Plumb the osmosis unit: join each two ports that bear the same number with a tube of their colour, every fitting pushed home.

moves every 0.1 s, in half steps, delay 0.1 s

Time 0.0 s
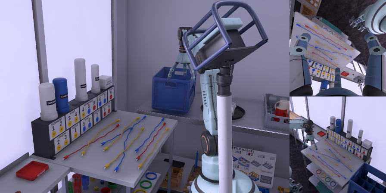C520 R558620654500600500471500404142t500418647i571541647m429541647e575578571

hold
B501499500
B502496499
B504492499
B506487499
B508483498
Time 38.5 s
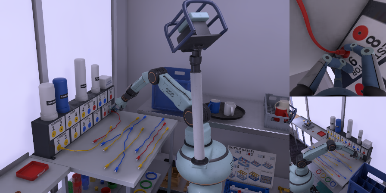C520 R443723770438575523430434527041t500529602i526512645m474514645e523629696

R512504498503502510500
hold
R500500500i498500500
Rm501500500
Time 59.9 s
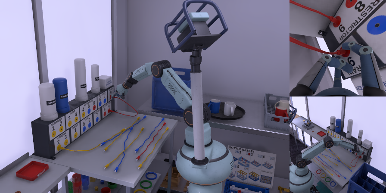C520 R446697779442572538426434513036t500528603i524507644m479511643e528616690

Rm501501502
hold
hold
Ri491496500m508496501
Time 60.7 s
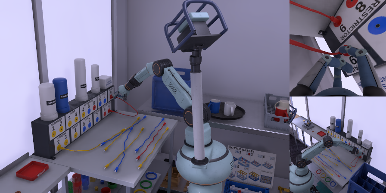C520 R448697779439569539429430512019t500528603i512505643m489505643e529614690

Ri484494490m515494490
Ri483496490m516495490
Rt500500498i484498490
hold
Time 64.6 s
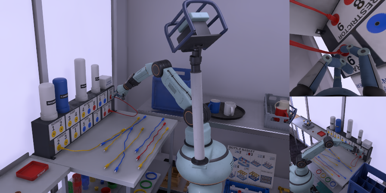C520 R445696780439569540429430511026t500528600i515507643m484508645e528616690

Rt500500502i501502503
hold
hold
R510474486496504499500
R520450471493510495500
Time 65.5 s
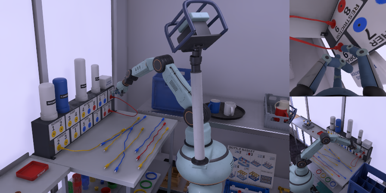C520 R448688768451575544429436530028t500528602i516510646m483509646e530606681

R494524436493540495500
R492528434496542499500
R491534431496544503500
R491538427495546505500
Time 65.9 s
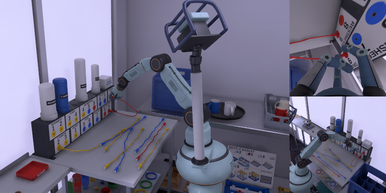C520 R447694754468579553441440553028t500528602i516510646m483509646e525603672

R492544418490552503500
R490550408486560502500
R487552403484562504500
R489552403485562506500
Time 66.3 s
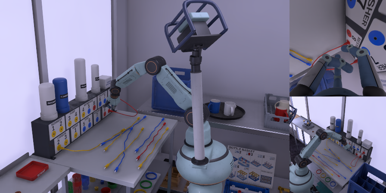C520 R445704735488582555470444577028t500528602i516510646m483509646e518605664

R490550408487558506500
R491548414487552506500
R493540428491542505500
R496530446493530505500
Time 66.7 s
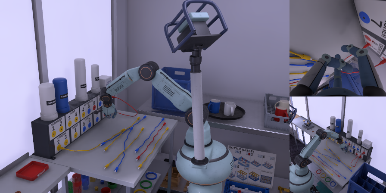C520 R443715715506587549507451587028t500528602i516510646m483509646e508612658

R498516472
hold
R500500500500500500500
hold
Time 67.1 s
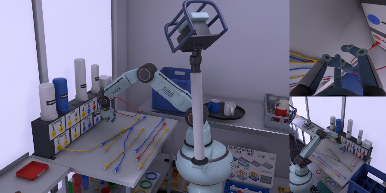C520 R443718710509588546516453587028t500528602i516510646m483509646e506615656

hold
hold
hold
R528500488500506500500
R557500475500512500500
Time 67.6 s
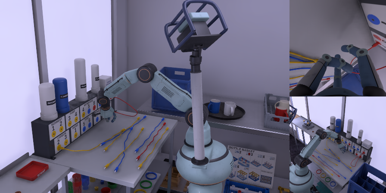C520 R443718709509588546517453587028t500528602i516510646m483509646e506615656

R574498466500530500500
R576500466500546500500
R566502470500544500500
R555502475500534498500
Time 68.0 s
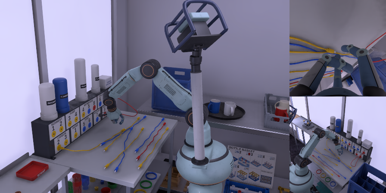C520 R459718702519588543537453580028t500528602i516510646m483509646e510608653

R532500487498518498500
hold
R500500500500502500500
hold
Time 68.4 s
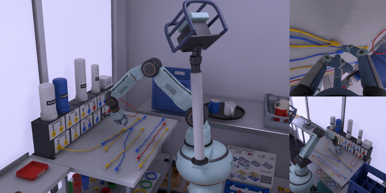C520 R465718700524588540546453575028t500528602i516510646m483509646e512606653

hold
hold
R502516502500502500500
R503534504500504500500
R503540504500506500500
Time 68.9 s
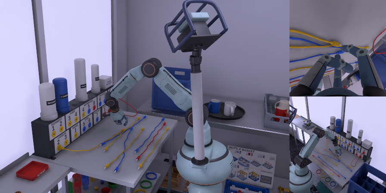C520 R465719700525588540547453575028t500528602i516510646m483509646e511606653

R500536502
R500528502500502500500
R500522500
R500512500
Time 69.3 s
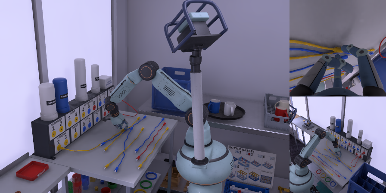C520 R465727700526588539549453573028t500528602i516510646m483509646e508611655

hold
hold
hold
hold
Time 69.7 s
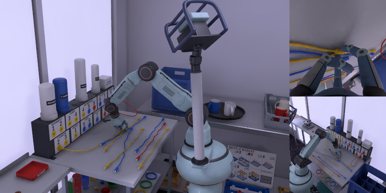C520 R465728700526588539549453573028t500528602i516510646m483510646e507612655

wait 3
Ri484490493m516491493
hold
Ri484491493m516490493
Ri482493491m516490492
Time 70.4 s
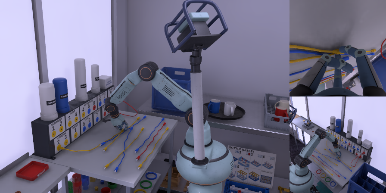C520 R466728700526588539549453573021t500528602i512504645m487507645e507612655

Ri481494490m518491490
hold
hold
Rt500500499i482497490
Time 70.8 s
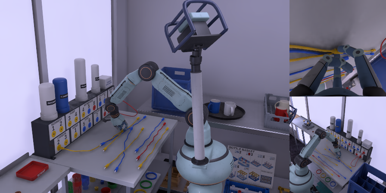C520 R466728700526588539549453573018t500528602i511502645m488504645e507612655

Rm518494491
R500506500
hold
hold
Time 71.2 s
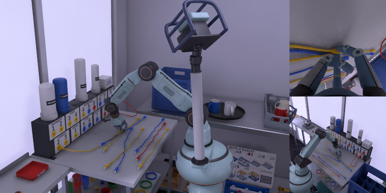C520 R465728700526588539549453573018t500528601i511501645m488504645e507612655

hold
Rt500500501i510506499m490506500
Rm490506499
Ri510506499m490506499
Ri509505501m492505500
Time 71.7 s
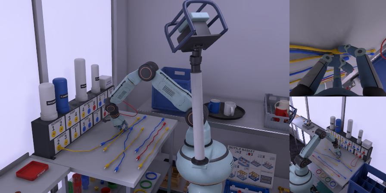C520 R465729700526588539549453573024t500528602i515504643m485506644e507612655

Rt500500499i501503502m499502502
Ri497502503m503500503
Ri495501502m505499502
Ri496500501
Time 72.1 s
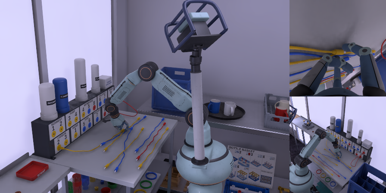C520 R465729700526588539549453573033t500528602i521509645m479510645e507612655

Rt500500501
Ri498500500
Rm502500500
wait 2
R498504498
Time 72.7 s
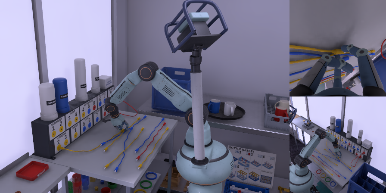C520 R466728700526588539549453573029t500528602i516509646m482510646e507612655

R495504495
Rm502499500
hold
hold
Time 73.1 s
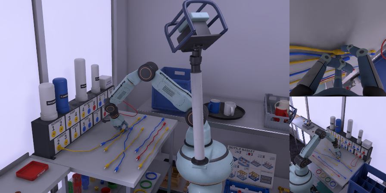C520 R465729699526588539549453573030t500528602i516509646m482513647e507612655

hold
Ri491495501m508493500
Ri484491493m516489493
Ri483490492m517488493
Ri482489487m518487490
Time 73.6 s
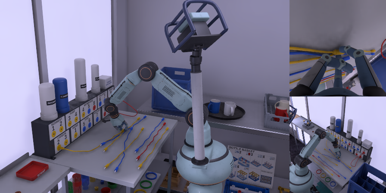C520 R465728699527588539549453573022t500528602i510504645m485511647e507612654

Ri479492485m518485487
Rm518485487
Ri482500490m517485488
Ri486507494m515486489
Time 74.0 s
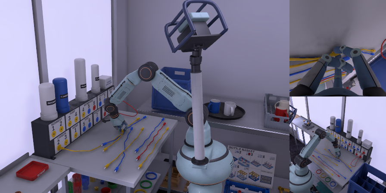C520 R465728699527588539549453573019t500528602i505492639m487509646e507612655

Ri490511498m514485490
Ri491512499
hold
hold
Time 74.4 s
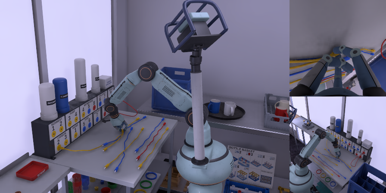C520 R465728699526588539549453573019t500528602i505493639m487509646e507612655

hold
Ri504505503m499500499
Ri513507503m493504500
Ri512506501m491505499
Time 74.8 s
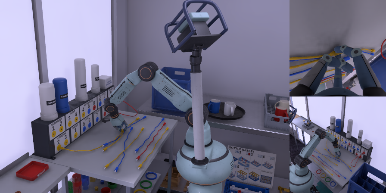C520 R465728699526588539549453573020t500528602i508495641m487510645e507612655

Ri511504499m490505499
Ri513504500m497501501
Ri508505503m503498501
Ri500506504m505496501
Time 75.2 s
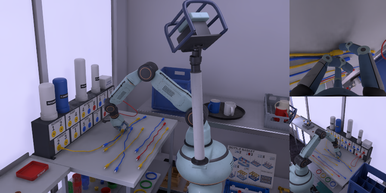C520 R465729699526588539549453573034t500528602i522501642m478514645e507612655

Rt500500499i494506504m504497501
hold
Ri495503501m502498500
Rt500500501
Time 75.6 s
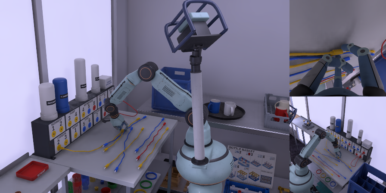C520 R465729699526588539549453573031t500528602i519508646m482512647e507612655

hold
R498500500
R500488500
R500474500m501498500
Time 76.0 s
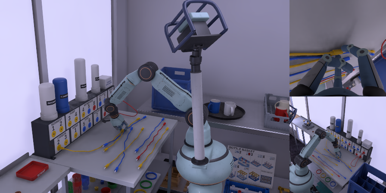C520 R465728699526588539549453573029t500528603i517509646m483511647e507612655

R500462500
R500460500
R500464500
R500472500
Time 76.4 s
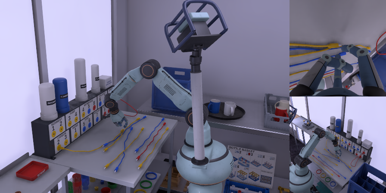C520 R465720699526588539549453573029t500528603i517509646m483510647e510608654

hold
R500496500
hold
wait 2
R502508500500490500500
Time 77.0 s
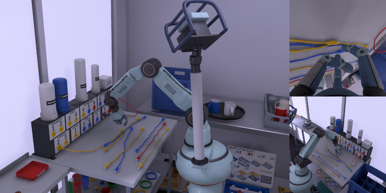C520 R465718699526588539549453573028t500528603i517509646m483510647e512606653

R504516499500482500500
R506520497500478500500
R504522499500474500500
R504522499500476500500
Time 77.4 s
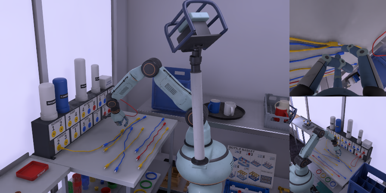C520 R465720699522588542541453578028t500528603i517509646m483510647e512606653

R502522500500482500500
R502522500500490500500
R500520500
R492512503
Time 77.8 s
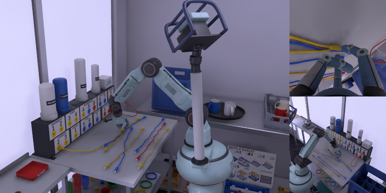C520 R466725699516588544530453583028t500528603i517509646m483510647e512606653

R483504505
R475500508
R473500510
R475500510
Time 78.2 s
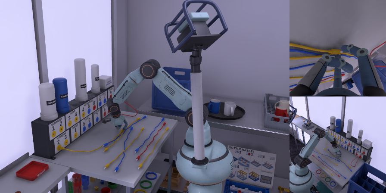C520 R462727700516588544530453583028t500528603i517509646m483510647e510609653

R479498507
R490490503m501499500
R500480498
R503470493
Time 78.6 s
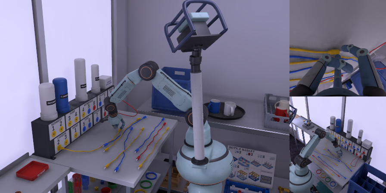C520 R458726702516588544529453583029t500528603i517509646m483510647e508610654

R500466490
R498468488
R498476490m500501500
R499486494
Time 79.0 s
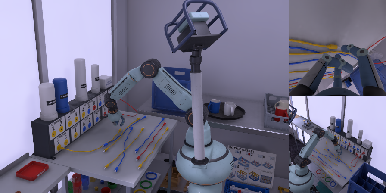C520 R458719700515588544530453583028t500528603i517509646m484509647e511606652

hold
hold
hold
hold
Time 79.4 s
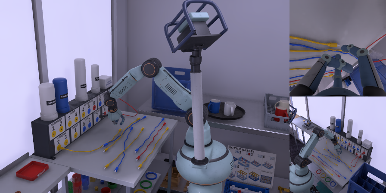C520 R458717699516588544530453583028t500528603i517509646m484510647e512605651

hold
R506516499500494500500
R514534496500486500500
R514540496500486500500
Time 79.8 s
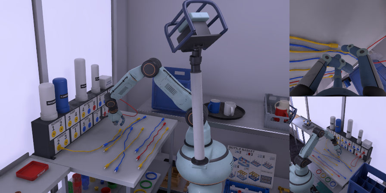C520 R459720699514588545527453584028t500528603i517509646m484510647e512606651

R510538497500490500500
R504532499500494500500
R502524500
hold
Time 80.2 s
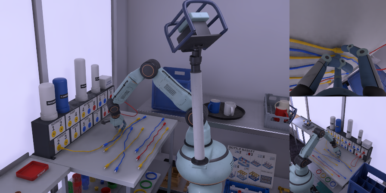C520 R461727698511588546521453586028t500528603i517509646m484510647e510608652

R500504500
R500500500
hold
hold
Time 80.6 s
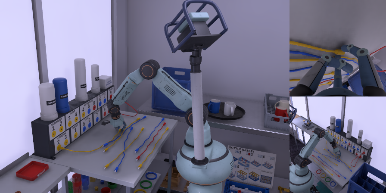C520 R461728698511588546521453586028t500528603i517509646m484510647e509608652

hold
Ri491495501m508495500
Ri484491494m517490493
Ri483490493m517489492
Ri479489487m520488487
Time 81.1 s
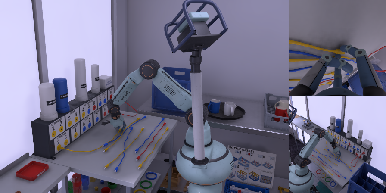C520 R461728698511588546521453586022t500528603i513507647m487507647e509608652

Ri479492488m521491487
Ri480495489m520494488
Rm520497489
hold
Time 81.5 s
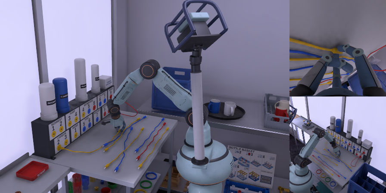C520 R461728698511588546521453586019t500528603i512501645m488501645e510608652

Rt500500499
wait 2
R500498500
R498492498
R488482488500498500500
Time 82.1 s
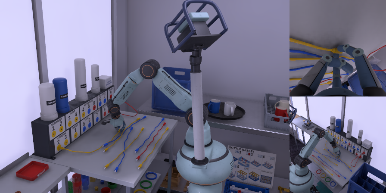C520 R461728698511588546521453586019t500528602i512501645m489501645e510608652

R478468473500494498500
R468450450499480494500
R459434431499466492500
R454430414498456490500
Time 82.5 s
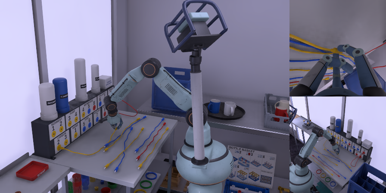C520 R455719690509588547510453588018t500528602i512501645m489501645e511605648

R453434402500452488500
R454438396502450488500
R453440392502450488500
R451442392502450488500
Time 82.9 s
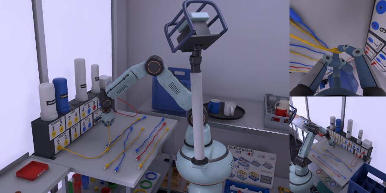C520 R444704669498587549474453584019t500528602i512500645m489501645e515599637

R445446393504450487500
R435454395504450489500
R426466400507448491500
R415478406509448491500
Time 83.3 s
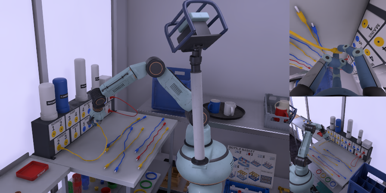C520 R430693645487586549440454565019t500528602i512500645m489501645e516599627

R406486413509450493500
R395498423509450493500
R391506436509450495500
R399514465508460497500
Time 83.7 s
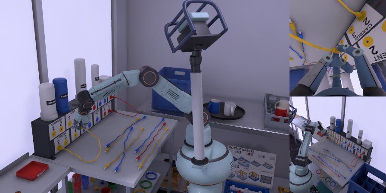C520 R408691627475584547417456534019t500528602i513500645m489501645e506609618

R416516493506470499500
R441516513
R463514522500494502500
R482508517
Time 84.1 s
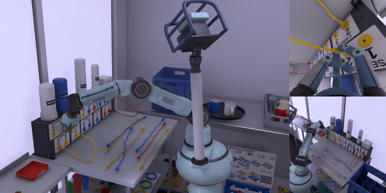C520 R392694625468583545412457517019t500528602i513500645m489501645e497625615

hold
hold
hold
hold
